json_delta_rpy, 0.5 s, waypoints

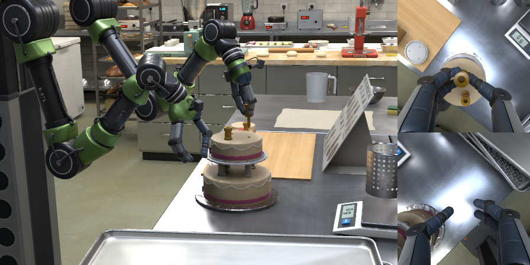R 520 -252 209, 26 -22 -94, -65 -76 0, 36, tips 0 -27 145, 12 26 147, -12 26 146. L 619 13 268, 20 19 -96, 56 -83 -5, 8, tips 0 13 145, 12 -13 147, -12 -11 146. Base. Camera 849 -1681 656, -21 94 -26, 98 21 -2

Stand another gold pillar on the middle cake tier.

{"right": {"position": {"x": 0.0, "y": 0.1, "z": 0.0}, "rotation": {"roll": 0.1, "pitch": 0.0, "yaw": 0.3}, "thumb": {"thumb_x": 0.0, "thumb_y": -0.1, "thumb_z": 0.0}, "index": {"index_x": 0.0, "index_y": 0.3, "index_z": 0.1}, "middle": {"middle_x": 0.0, "middle_y": 0.1, "middle_z": 0.4}}, "left": {"position": {"x": 3.3, "y": -17.7, "z": -11.3}, "rotation": {"roll": -0.3, "pitch": -0.3, "yaw": -0.2}, "grip": 0.00, "thumb": {"thumb_x": 0.0, "thumb_y": -8.7, "thumb_z": -3.6}, "index": {"index_x": 0.0, "index_y": 9.2, "index_z": -3.6}, "middle": {"middle_x": 0.0, "middle_y": 5.7, "middle_z": -2.4}}, "base": {"forward": -0.1, "left": -0.3, "turn_left": 0.0}}
